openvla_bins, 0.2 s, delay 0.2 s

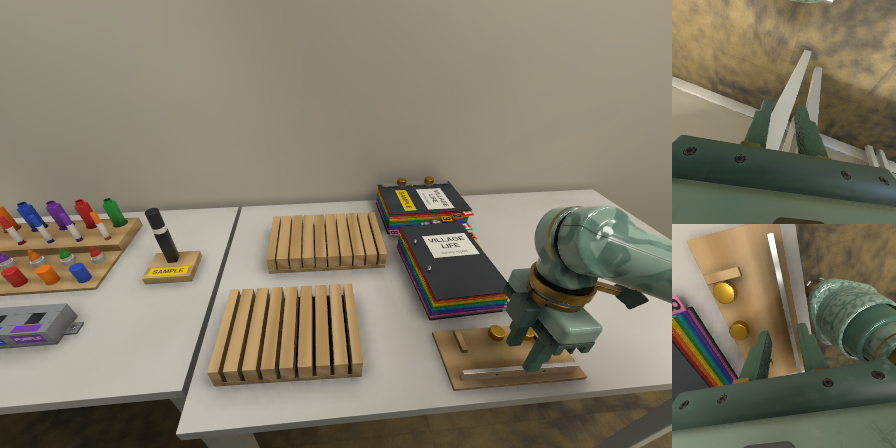R 288 194 449, 1 85 53, 9 53 -84, 32. L -190 487 476, 18 62 77, -97 24 3, 28. Base. Head -12 37. Camera 1337, 0 -80 -60

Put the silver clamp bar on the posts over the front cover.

128 128 128 130 128 128 74 128 128 128 128 128 128 66 128 128 128 128 128
